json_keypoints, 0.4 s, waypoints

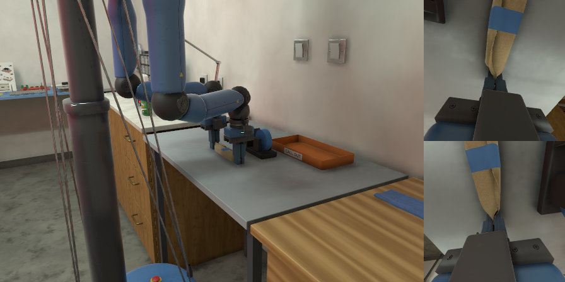R 355 -88 15, 0 0 -100, 100 -1 0, 7. L 359 115 14, 0 -1 -100, -100 2 0, 7. Base. Camera -231 -1085 426, 42 86 -28, 90 -44 -2
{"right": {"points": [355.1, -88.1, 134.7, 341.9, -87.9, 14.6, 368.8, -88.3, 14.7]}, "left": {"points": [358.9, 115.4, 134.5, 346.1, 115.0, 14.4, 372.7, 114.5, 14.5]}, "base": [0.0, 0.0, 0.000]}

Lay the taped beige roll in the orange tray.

{"right": {"points": [355.0, -87.9, 145.4, 343.2, -87.9, 25.4, 367.5, -88.2, 25.4]}, "left": {"points": [357.9, 115.1, 145.3, 347.7, 115.2, 25.2, 369.6, 114.8, 25.3]}, "base": [0.1, 0.1, 0.000]}
